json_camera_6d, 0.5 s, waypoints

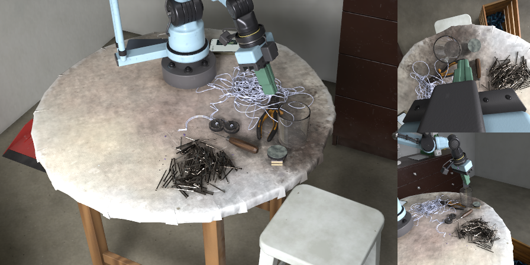R 166 -103 1547, 35 83 44, -54 56 -63, 0. Camera 1091, -6 -77 -64
{"arm": {"position": [0.166, -0.103, 1.547], "rotation": [0.764, 0.015, -0.645, -0.539, 0.564, -0.625], "gripper": 0.000}}

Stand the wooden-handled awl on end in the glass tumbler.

{"arm": {"position": [0.122, -0.014, 1.605], "rotation": [0.801, 0.504, -0.322, -0.585, 0.545, -0.601], "gripper": 0.040}}
